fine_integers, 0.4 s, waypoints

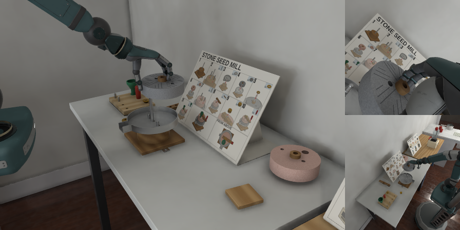R 542 76 251, 23 2 -97, 96 13 23, 78, tips 16 -1 125, 25 93 126, 5 92 125. Base. Camera 365 -887 579, 21 88 -42, 97 -25 -5
54197,7599,25058,19608,22347,2565,7791,1586,-61,12470,2496,9281,12559,509,9179,12549,0,0,0

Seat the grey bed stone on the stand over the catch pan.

51561,13912,25125,18040,23624,2932,6316,1885,4147,11969,2123,6881,12461,637,7904,12416,-3,0,-1
